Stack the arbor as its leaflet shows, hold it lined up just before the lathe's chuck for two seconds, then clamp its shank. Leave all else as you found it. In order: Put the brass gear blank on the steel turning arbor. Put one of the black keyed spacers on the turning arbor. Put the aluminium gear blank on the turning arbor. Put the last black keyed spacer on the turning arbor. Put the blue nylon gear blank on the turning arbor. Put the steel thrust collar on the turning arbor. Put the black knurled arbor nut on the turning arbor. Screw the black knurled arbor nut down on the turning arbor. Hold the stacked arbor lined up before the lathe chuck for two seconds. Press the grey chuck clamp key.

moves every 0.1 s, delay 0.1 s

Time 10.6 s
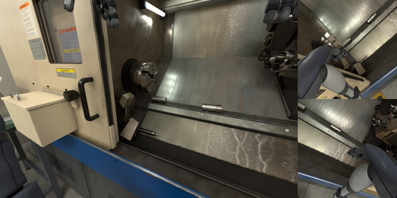C519 R545481293500600500557500582096t515488623i521606624m504606625r487607622l472604602e562486220 L466472330500600500443500418096t515512623i521394624m504394625r487393622l472396602e424493287 E535519

hold
E509500
E533501
E567502
E600503
E622503
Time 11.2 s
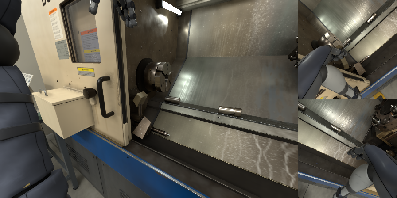C519 R556481284500600500570500571096t515488623i521606624m504606625r487607622l472604602e560486210 L484472335500600500430500428096t515512623i521394624m504394625r487393622l472396602e435493299 E545519

E630503
E622503
E599503
E564502
hold
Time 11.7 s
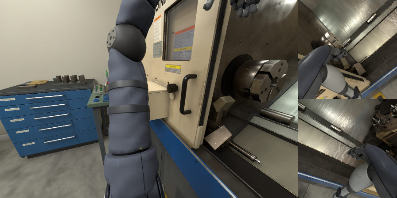C520 R580480241500600500599500517096t515488623i521606624m504606625r487607622l472604602e540485178 L551471324500600500402500483096t515512623i521394624m504394625r487393622l472396602e490493324 E581520

hold
hold
hold
hold
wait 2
B498500497
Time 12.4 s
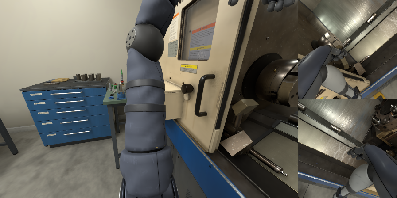C520 R581480235500600500600500509096t515488623i521606624m504606625r487607622l472604602e536485176 L558471320500600500401500490096t515512623i521394624m504394625r487393622l472396602e498492324 E585520

B492500491
B485500483
B479500476
B473501468
R499499499 L499499499 B467501460
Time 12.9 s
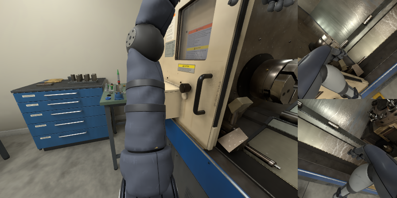C520 R581480235500600500600500509096t515488623i521606624m504606625r487607622l472604602e538485176 L558471320500600500401500490096t515512623i521394624m504394625r487393622l472396602e498492325 E585520

L500500499 B461502455
B455502449
R498500499 B450503443
L498499500 B445503438
B441504433
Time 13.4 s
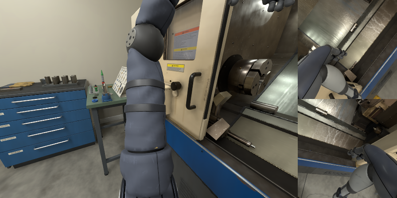C520 R581480235500600500600500509096t515488623i521606624m504606625r487607622l472604602e540485177 L558471319500600500401500490096t515512623i521394624m504394625r487393622l472396602e498492325 E585520

B437504429
L499500500 B434505425
B431505422
L499500500 B429505420
B428505419
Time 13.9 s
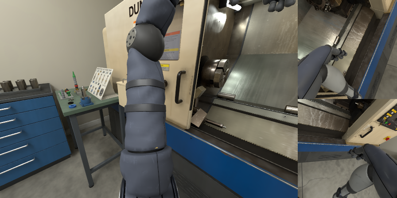C520 R581480235500600500600500509096t515488623i521606624m504606625r487607622l472604602e541485178 L558471319500600500401500490096t515512623i521394624m504394625r487393622l472396602e498492325 E585520

B427506416
B426506415
B427506417
B428506419
B429506420
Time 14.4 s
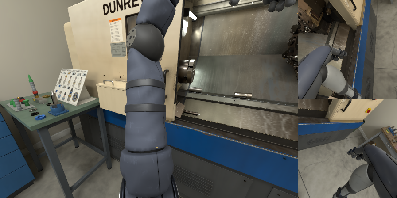C520 R581480235500600500600500509096t515488623i521606624m504606625r487607622l472604602e542485178 L558471319500600500401500490096t515512623i521394624m504394625r487393622l472396602e499492325 E585520

R500500501 B431506422
B433505425
B436505430
B440504433
B445504438
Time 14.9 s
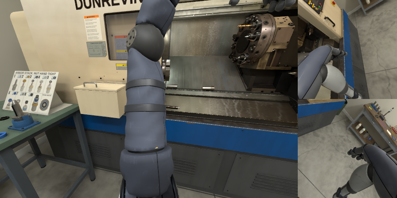C520 R581480235500600500600500509096t515488623i521606624m504606625r487607622l472604602e541485177 L558471319500600500401500490096t515512623i521394624m504394625r487393622l472396602e499492325 E585520

B450504443
B454503449
R501500501 L501500501 B459503456
B466502463
B472502470
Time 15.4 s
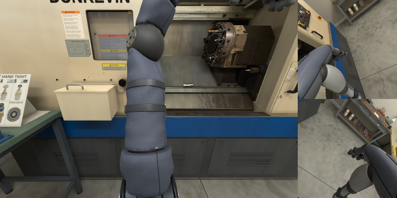C520 R581480235500600500600500509096t515488623i521606624m504606625r487607622l472604602e539485177 L558471319500600500401500490096t515512623i521394624m504394625r487393622l472396602e498492325 E585520

R503501501 L502501501 B478501478
B484501486
L500500501 B491501493
R501500501
hold
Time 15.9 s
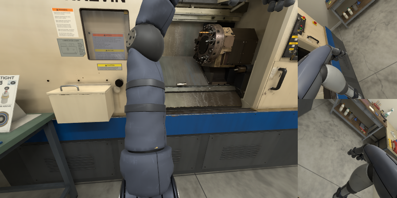C520 R581480235500600500600500509096t515488623i521606624m504606625r487607622l472604602e537485176 L558471320500600500401500490096t515512623i521394624m504394625r487393622l472396602e498492324 E585520

hold
R500500500
hold
hold
hold
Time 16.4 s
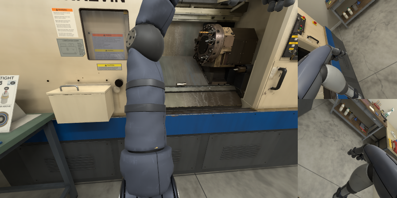C520 R581480235500600500600500509096t515488623i521606624m504606625r487607622l472604602e536485176 L558471320500600500401500490096t515512623i521394624m504394625r487393622l472396602e498492324 E585520

hold
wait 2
B500500500
R500499500
R500498500
R500497500e500496499 Le497499504
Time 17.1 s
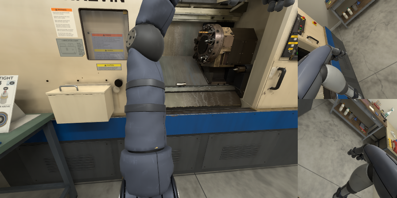C520 R581480235500600500600500509096t515488623i521606624m504606625r487607622l472604602e536485176 L558471320500600500401500490096t515512623i521394624m504394625r487393622l472396602e498492324 E585520

R500496500e500494498
R500494500e500493499
R500493500e500493500 L500501500e496498508
R500492500e500492500 Le495498508
R500491500e500491499 Le495497509
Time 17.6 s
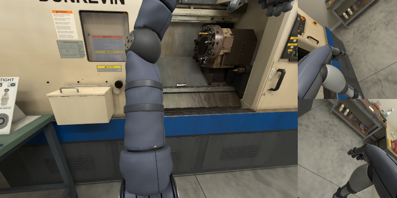C520 R581480235500600500600500509096t515488623i521606624m504606625r487607622l472604602e536485176 L558474320500600500401500490096t515512623i521394624m504394625r487393622l472396602e496494327 E585520

R500489499e500490499 Le495496509
R500488499e500489500 Le494496510
R500488500e500488500 Le494496510
R500487500e500486500 Le494495511
R500486500e500485499 Le494495512
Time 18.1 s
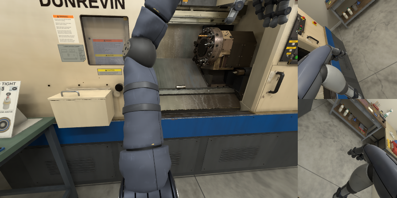C520 R581480235500600500600500509096t515488623i521606624m504606625r487607622l472604602e536485176 L558480320500600500401500490096t515512623i521394624m504394625r487393622l472396602e493498332 E585520

R499484500e500484499 Le494495512
R499483500e500483500 Le494494512
R500483500e500483500 Le495494512
R500482500e500482500 Le495494512
R500481500e500481500 L500501500e495494512
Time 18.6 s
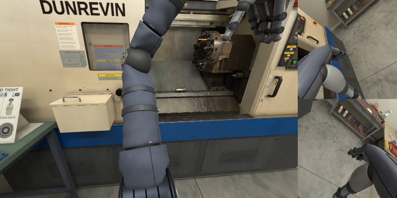C520 R581480235500600500600500509096t515488623i521606624m504606625r487607622l472604602e536485176 L558489320500600500401500490096t515512623i521394624m504394625r487393622l472396602e490503338 E585520

R500480500e500480499 Le495494512
R500480500e500479499 Le496493512
R500479499e500479499 Le497493512
R500478499e500479500 Le497493511
R500478500e500479501 Le497493511
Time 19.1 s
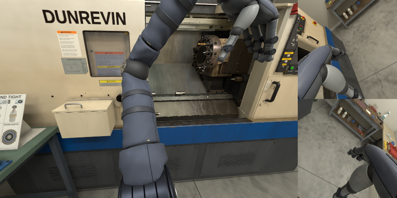C520 R581480235500600500600500509096t515488623i521606624m504606625r487607622l472604602e536485176 L558500320500600500401500490096t515512623i521394624m504394625r487393622l472396602e488511344 E585520

R500478500e500479502 Le498493511
R500477500e500479503 Le499494510
R500476500e500480503 Le499494510
R500476500e500479503 Le499494510
R500477500e500479501 Le500494510
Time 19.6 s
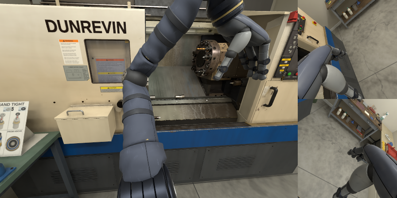C520 R581479235500600500600500509096t515488623i521606624m504606625r487607622l472604602e536485177 L558511320500600500401500490096t515512623i521394624m504394625r487393622l472396602e486518350 E585520

R500479500e500478500 Le500494509
R500479500e500479500 Le501495509
R500478499e499479501 Le502495509
R500479500e500479500 Le502495508
R500479500e500479499 Le502495508
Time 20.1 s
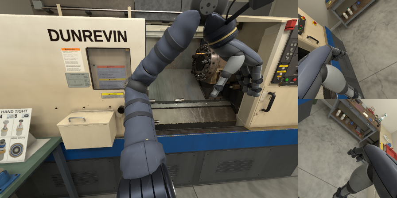C520 R581479235500600500600500509096t515488623i521606624m504606625r487607622l472604602e536485178 L558523320500600500401500490096t515512623i521394624m504394625r487393622l472396602e487527355 E585520

R500479500e500479499 Le502496508
R500479499e500479499 Le503497508
R500479499e500479500 Le504497507
R500479500e500479500 Le504497507
R500479500e500479501 Le504498507
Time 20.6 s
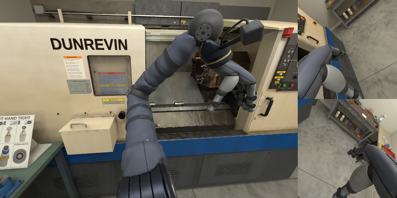C520 R581479235500600500600500509096t515488623i521606624m504606625r487607622l472604602e536485178 L558534320500600500401500490096t515512623i521394624m504394625r487393622l472396602e488537359 E585520

R500479500e500479500 Le505498506
R500479500e500479500 Le506499506
R500479500e500479500 Le507500505
R500479500e500479500 Le507500505
R500480499e500479498 L500499500e508501504
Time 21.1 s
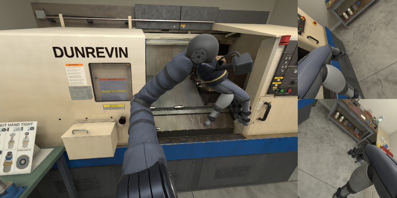C520 R581479235500600500600500509096t515488623i521606624m504606625r487607622l472604602e536485178 L558545320500600500401500490096t515512623i521394624m504394625r487393622l472396602e491548363 E585520

R500481499e500479498 Le508502504
R500481499e500480498 Le508503503
R500482500e501480497 Le509503502
R500483500e501479495 Le509504501
R500484500e501480496 Le508504500
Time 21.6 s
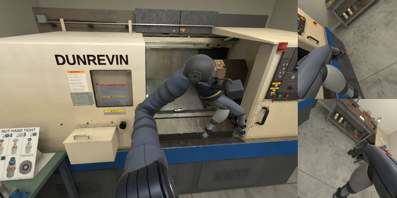C520 R581479235500600500600500509096t515488623i521606624m504606625r487607622l472604602e536485177 L558556320500600500401500490096t515512623i521394624m504394625r487393622l472396602e495560365 E585520

R499485499e500484498 Le508504500
R499486499e500486500 L500499499e507503499
R500487500e500487501 Le505502499
R500488500e500488501 Le504502499
R500489500e500489500 Le504503498
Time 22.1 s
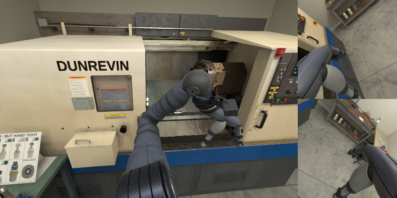C520 R581480235500600500600500509096t515488623i521606624m504606625r487607622l472604602e536485176 L558565320500600500401500490096t515512623i521394624m504394625r487393622l472396602e499572365 E585520

R500490499e500490500 Le504503498
R500491499e500492500 Le503502498
R500492499e500493501
R500494500e500494501 L500499500
R500495500e500495500
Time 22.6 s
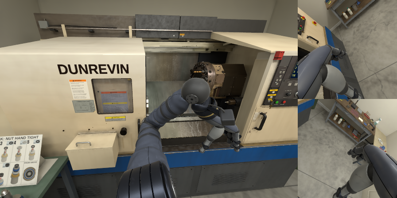C520 R581480235500600500600500509096t515488623i521606624m504606625r487607622l472604602e536485176 L558570320500600500401500490096t515512623i521394624m504394625r487393622l472396602e501578364 E585520

R500496500e500496500
hold
hold
hold
B499500500
R499499500 B495500500
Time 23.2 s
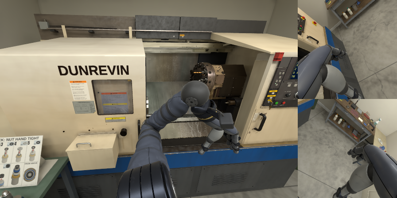C520 R581480235500600500600500509096t515488623i521606624m504606625r487607622l472604602e536485176 L558571320500600500401500490096t515512623i521394624m504394625r487393622l472396602e501580363 E585520

B488500500
B480500501
B474500502
B468500502
B461500502
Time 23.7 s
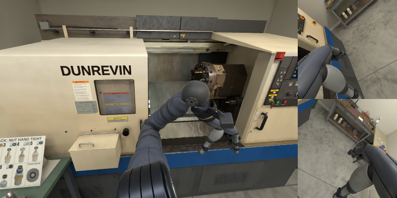C520 R581480235500600500600500509096t515488623i521606624m504606625r487607622l472604602e535485176 L558572320500600500401500490096t515512623i521394624m504394625r487393622l472396602e500580363 E585520

B455500502
B450500502
B446500501
B441500500
B437500500
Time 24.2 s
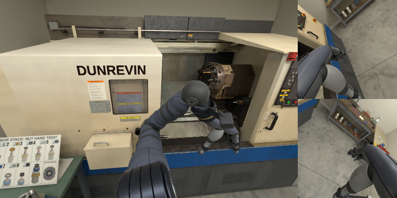C520 R581480235500600500600500509096t515488623i521606624m504606625r487607622l472604602e536485176 L558571320500600500401500490096t515512623i521394624m504394625r487393622l472396602e501580363 E585520

B434500500
B431500500
B428500500
B427500500
B427500500
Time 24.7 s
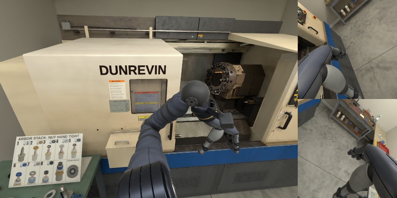C520 R581480235500600500600500509096t515488623i521606624m504606625r487607622l472604602e536485176 L558571320500600500401500490096t515512623i521394624m504394625r487393622l472396602e501580363 E585520

B426500500
B426500500
B428500500
B430500500
B432500500
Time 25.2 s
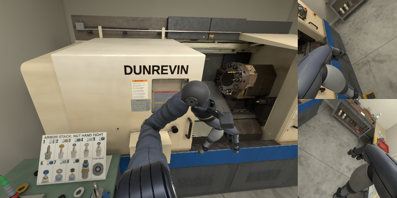C520 R581480235500600500600500509096t515488623i521606624m504606625r487607622l472604602e536485176 L558571320500600500401500490096t515512623i521394624m504394625r487393622l472396602e502580363 E585520

B435500500
B439500500
B443500500
B448500500
B453500500
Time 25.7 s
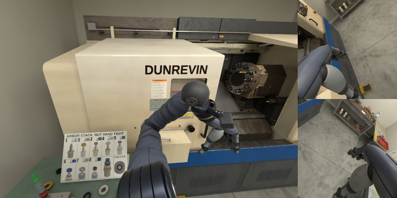C520 R581480235500600500600500509096t515488623i521606624m504606625r487607622l472604602e537485176 L558571320500600500401500490096t515512623i521394624m504394625r487393622l472396602e502580363 E585520

B458500499
B464500499
B471500500
B477500500
R504501500 B484500500
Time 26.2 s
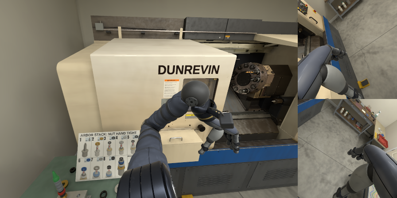C520 R581480235500600500600500509096t515488623i521606624m504606625r487607622l472604602e537485176 L558571320500600500401500490096t515512623i521394624m504394625r487393622l472396602e502580363 E585520

B491500500
B497500501
B500500505
B500500513
B500500522
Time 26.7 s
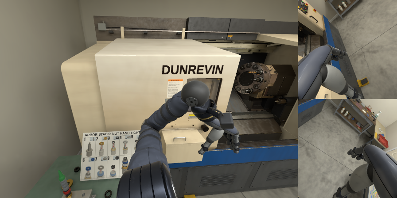C520 R581480235500600500600500509096t515488623i521606624m504606625r487607622l472604602e536485176 L558571320500600500401500490096t515512623i521394624m504394625r487393622l472396602e502580363 E585520

B500500531
L497499501 B500500539
B500500547
R500500501 B500500553
L500500500 B500500559
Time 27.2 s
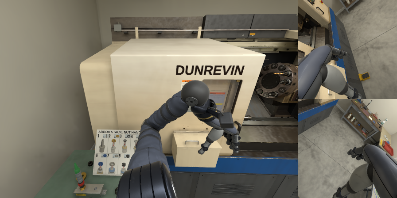C520 R581480235500600500600500509096t515488623i521606624m504606625r487607622l472604602e536485176 L558571320500600500401500490096t515512623i521394624m504394625r487393622l472396602e502580363 E585520

B500500565
B500500571
B500500575
R499500501 B500500579
L499500500500499500500 B500500581
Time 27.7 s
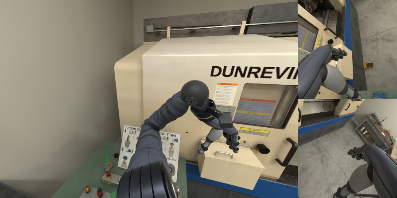C520 R581480235500600500600500509096t515488623i521606624m504606625r487607622l472604602e536485176 L558571320500600500401500490096t515512623i521394624m504394625r487393622l472396602e501580363 E585520

B500500583
B500500583
B500500584
B500500583
B500500581
